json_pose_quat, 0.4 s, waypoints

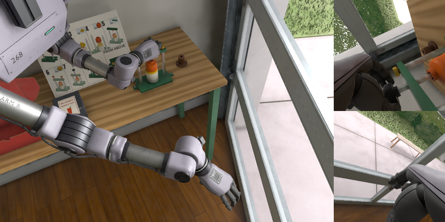R 622 23 64, 0 0 -100, 100 0 0, 96, tips 15 -12 123, 26 105 124, 5 106 125, -16 106 122, -40 102 103. L 140 446 218, -57 79 -25, -81 -59 -3, 35, tips 15 -22 124, 23 -72 125, 5 -72 125, -12 -43 56, -28 -40 51. Base. Camera 696 -379 961, -33 55 -77, 89 44 -7
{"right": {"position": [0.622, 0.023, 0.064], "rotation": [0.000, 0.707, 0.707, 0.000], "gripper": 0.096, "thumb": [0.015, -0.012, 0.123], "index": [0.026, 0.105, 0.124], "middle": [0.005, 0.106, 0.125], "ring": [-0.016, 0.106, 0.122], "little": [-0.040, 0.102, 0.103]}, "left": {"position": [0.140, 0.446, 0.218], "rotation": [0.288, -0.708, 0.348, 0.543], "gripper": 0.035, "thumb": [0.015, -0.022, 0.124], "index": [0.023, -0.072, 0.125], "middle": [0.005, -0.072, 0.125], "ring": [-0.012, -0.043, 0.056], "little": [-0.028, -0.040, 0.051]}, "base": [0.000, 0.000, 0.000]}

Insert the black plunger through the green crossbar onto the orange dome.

{"right": {"position": [0.622, 0.023, 0.063]}, "left": {"position": [0.140, 0.446, 0.209], "rotation": [0.287, -0.709, 0.348, 0.542], "gripper": 0.037, "thumb": [0.015, -0.021, 0.124], "index": [0.023, -0.074, 0.125], "middle": [0.005, -0.073, 0.125], "ring": [-0.012, -0.042, 0.056]}}
